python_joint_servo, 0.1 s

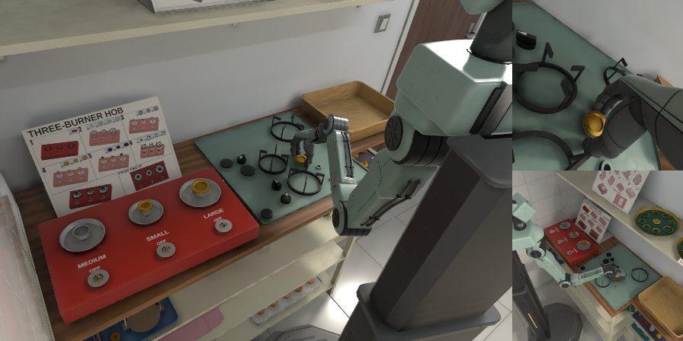R joints 10 13 100 13 -78 -21, 648 -38 25, 0 0 -100, 98 20 0, 61, tips 20 17 148, 30 97 150, 8 97 150, -13 48 80. Torso joints 679. Base. Camera -385 467 909, 72 -23 -65, -22 -97 9
arm.servo_j([0.179, 0.231, 1.739, 0.229, -1.367, -0.360])
arm.gripper.move(0.061)
arm.move_thumb(0.020, 0.017, 0.148)
arm.move_index(0.030, 0.097, 0.150)
arm.move_middle(0.008, 0.097, 0.150)
arm.move_ring(-0.013, 0.048, 0.080)
torso.move(0.679)
base.move(0.000, 0.000, 0.000)

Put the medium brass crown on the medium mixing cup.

arm.servo_j([0.179, 0.229, 1.736, 0.229, -1.360, -0.361])
arm.gripper.move(0.063)
arm.move_thumb(0.020, 0.016, 0.148)
arm.move_ring(-0.013, 0.049, 0.080)
